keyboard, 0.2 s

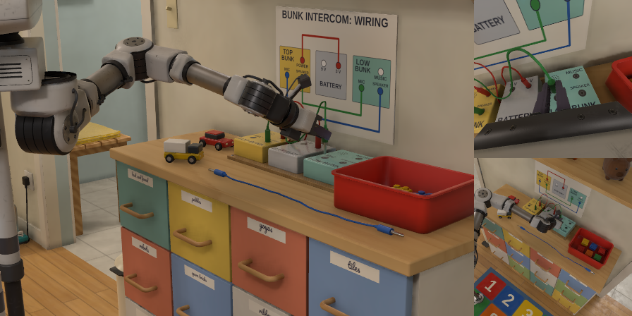R 191 433 1794, 69 49 54, 61 0 -79, 12. Camera 548, -1 26 96, 100 2 0

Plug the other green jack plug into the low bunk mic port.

> f5 x12
